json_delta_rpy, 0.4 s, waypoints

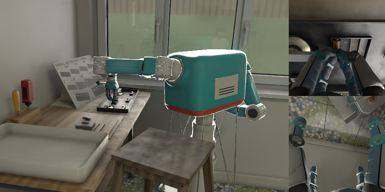R 152 -253 553, -2 2 -100, 99 13 -2, 126, tips 0 -73 123, 72 0 123, 0 72 123, -72 0 123. L 533 257 761, 0 0 -100, 100 0 0, 0, tips 0 5 124, 7 0 124, 0 -6 123, -7 0 123. Base. Camera -889 1157 1291, 74 -61 -29, -63 -78 3

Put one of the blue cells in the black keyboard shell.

{"right": {"position": {"x": 0.7, "y": 0.2, "z": 0.3}, "rotation": {"roll": 0.0, "pitch": 0.1, "yaw": 0.0}}, "left": {"position": {"x": -8.7, "y": 12.8, "z": 33.3}, "rotation": {"roll": -0.1, "pitch": 0.5, "yaw": -1.6}, "grip": 0.26, "thumb": {"thumb_x": 0.0, "thumb_y": 18.7, "thumb_z": -0.8}, "index": {"index_x": 16.8, "index_y": 0.0, "index_z": -0.6}, "middle": {"middle_x": 0.0, "middle_y": -17.9, "middle_z": 0.2}, "ring": {"ring_x": -16.8, "ring_y": 0.0, "ring_z": 0.1}}, "base": {"forward": 0.1, "left": 0.0, "turn_left": 0.0}}
